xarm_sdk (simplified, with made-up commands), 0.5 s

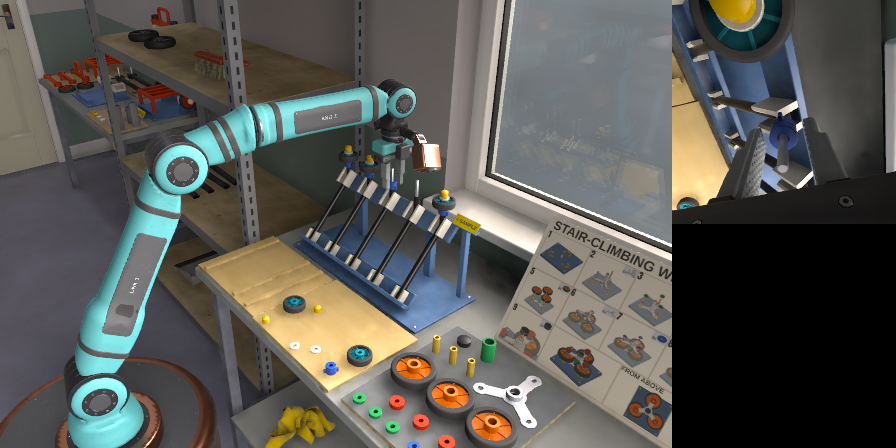R 366 764 239, 0 0 -100, 18 98 0, 35. Base. Camera 1237 -387 924, -60 63 -49, 74 68 -2
arm.set_servo_cartesian([366.0, 763.6, 239.0, -179.8, 0.1, 169.7])
arm.set_gripper_position(274)
base.move(0.0, 0.0, 0.0)

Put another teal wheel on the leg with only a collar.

arm.set_servo_cartesian([364.0, 753.8, 293.0, -179.9, 0.1, 169.7])
